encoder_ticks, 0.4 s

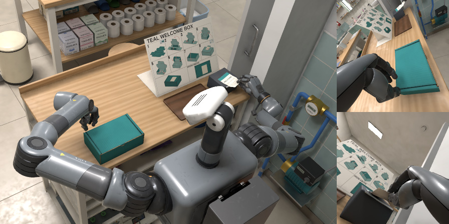R joints -11 60 -8 59 31 46 34, 508 -676 105, 87 -2 -50, 50 0 87, 0, tips 16 43 122, 24 53 125, 6 54 124, -13 49 120. L joints 93 67 -99 106 111 -37 -19, 582 117 167, -2 6 -100, -41 91 6, 20, tips 17 -29 123, 25 -65 125, 6 -65 125, -14 -65 121. Torso joints 745. Base. Camera -357 536 1357, 51 -45 -73, -57 -81 10
1924,2729,1956,2725,2401,2575,2434,0,16,43,122,24,53,125,6,54,124,-13,49,120,3105,2813,925,3256,3312,1629,1829,20,17,-29,123,25,-65,125,6,-65,125,-14,-65,121,745,0,0,2048

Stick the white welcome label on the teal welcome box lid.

1725,2776,2128,2965,2439,2435,2416,0,18,50,120,23,45,122,6,49,122,-13,49,120,3105,2815,924,3259,3311,1630,1829,20,17,-28,123,25,-65,125,6,-65,125,-15,-65,121,746,0,0,2048
